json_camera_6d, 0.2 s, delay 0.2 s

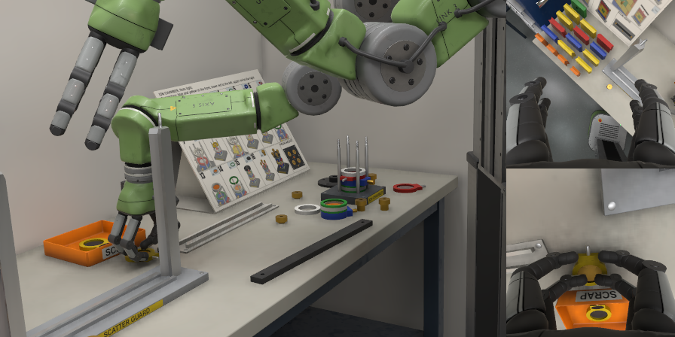R -197 161 1381, 1 96 28, -66 22 -72, 25, tips 18 -23 130, 18 18 130, -18 13 128, -18 -13 128. L -186 -55 822, -42 90 15, -15 -23 96, 126, tips 18 74 147, 18 -74 147, -18 -74 147, -18 74 147. Base. Camera 478, -5 -97 -23
{"right": {"position": [-0.197, 0.161, 1.381], "rotation": [0.748, 0.184, -0.637, -0.663, 0.216, -0.717], "gripper": 0.025, "thumb": [0.018, -0.023, 0.130], "index": [0.018, 0.018, 0.130], "middle": [-0.018, 0.013, 0.128], "ring": [-0.018, -0.013, 0.128]}, "left": {"position": [-0.186, -0.055, 0.822], "rotation": [-0.896, -0.383, -0.225, -0.145, -0.227, 0.963], "gripper": 0.126, "thumb": [0.018, 0.074, 0.147], "index": [0.018, -0.074, 0.147], "middle": [-0.018, -0.074, 0.147], "ring": [-0.018, 0.074, 0.147]}, "base": [0.000, 0.000, 0.000]}

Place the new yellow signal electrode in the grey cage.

{"right": {"position": [-0.197, 0.147, 1.378], "rotation": [0.757, 0.182, -0.627, -0.653, 0.218, -0.725], "gripper": 0.036, "thumb": [0.018, -0.030, 0.131], "index": [0.018, 0.026, 0.131], "middle": [-0.018, 0.024, 0.130], "ring": [-0.018, -0.024, 0.130]}, "left": {"position": [-0.186, -0.055, 0.822], "rotation": [-0.895, -0.384, -0.226, -0.146, -0.227, 0.963], "gripper": 0.126, "thumb": [0.018, 0.074, 0.147], "index": [0.018, -0.074, 0.147], "middle": [-0.018, -0.074, 0.147], "ring": [-0.018, 0.074, 0.147]}, "base": [0.000, 0.000, 0.000]}
